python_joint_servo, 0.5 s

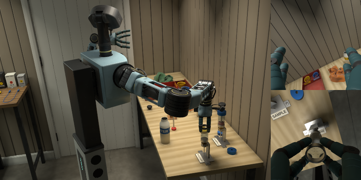R joints 55 84 -67 118 81 -81 166, 387 -358 178, 0 0 -100, -66 -75 0, 14, tips 19 -15 130, 19 15 130, -19 15 130, -19 -16 130. L joints -15 37 72 133 108 -73 43, 369 388 515, 88 -47 -7, -46 -78 -43, 112, tips 19 66 131, 19 -66 131, -19 -66 131, -19 66 131. Torso joints 782. Base. Camera -435 -1293 902, 41 83 -38, 88 -47 -8
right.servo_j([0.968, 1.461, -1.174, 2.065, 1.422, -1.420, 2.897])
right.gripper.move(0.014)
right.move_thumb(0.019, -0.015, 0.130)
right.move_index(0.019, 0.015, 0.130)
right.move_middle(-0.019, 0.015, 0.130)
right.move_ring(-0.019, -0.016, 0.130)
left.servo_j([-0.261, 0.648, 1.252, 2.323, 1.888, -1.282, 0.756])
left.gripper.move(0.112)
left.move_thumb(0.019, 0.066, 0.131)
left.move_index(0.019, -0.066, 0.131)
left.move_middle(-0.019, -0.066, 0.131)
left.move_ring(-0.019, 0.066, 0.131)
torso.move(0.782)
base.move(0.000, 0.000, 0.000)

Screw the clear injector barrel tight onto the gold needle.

right.servo_j([0.961, 1.459, -1.162, 2.066, 1.417, -1.425, 2.299])
right.gripper.move(0.033)
right.move_thumb(0.018, -0.025, 0.131)
right.move_index(0.019, 0.025, 0.130)
right.move_middle(-0.019, 0.025, 0.130)
right.move_ring(-0.019, -0.025, 0.130)
